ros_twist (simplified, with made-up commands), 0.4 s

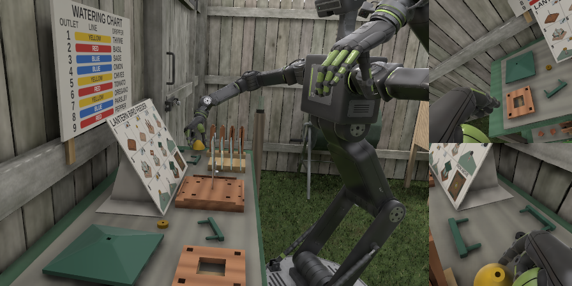R 516 -275 868, -16 44 -88, 94 34 0, 35, tips 15 12 124, 15 78 125, 6 45 63, -10 42 56, -22 42 51. L 389 543 1210, 0 0 -100, -100 0 0, 96, tips 15 12 123, 21 -106 124, 4 -106 125, -13 -107 122, -28 -104 102. Base. Camera 828 1140 1271, -26 -93 -26, -97 26 4

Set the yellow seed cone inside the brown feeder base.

right_twist: {linear: {x: -0.002, y: 0.000, z: 0.228}, angular: {x: 0.00, y: 0.00, z: 0.00}}
right_gripper: {position: 0.020}
right_thumb: {thumb_x: 0.003, thumb_y: -0.002, thumb_z: 0.002}
right_index: {index_x: 0.000, index_y: 0.000, index_z: 0.000}
right_middle: {middle_x: 0.000, middle_y: 0.000, middle_z: 0.000}
right_ring: {ring_x: 0.000, ring_y: 0.003, ring_z: 0.000}
right_little: {little_x: 0.000, little_y: 0.000, little_z: 0.000}
left_twist: {linear: {x: -0.001, y: 0.000, z: 0.001}, angular: {x: 0.00, y: 0.00, z: 0.00}}
left_gripper: {position: 0.096}
left_thumb: {thumb_x: 0.000, thumb_y: 0.000, thumb_z: 0.000}
left_index: {index_x: 0.000, index_y: 0.000, index_z: 0.000}
left_middle: {middle_x: 0.000, middle_y: 0.000, middle_z: 0.000}
left_ring: {ring_x: 0.000, ring_y: 0.000, ring_z: 0.000}
left_little: {little_x: 0.000, little_y: 0.000, little_z: 0.000}
cmd_vel: {linear: {x: 0.000, y: 0.000}, angular: {z: 0.000}}
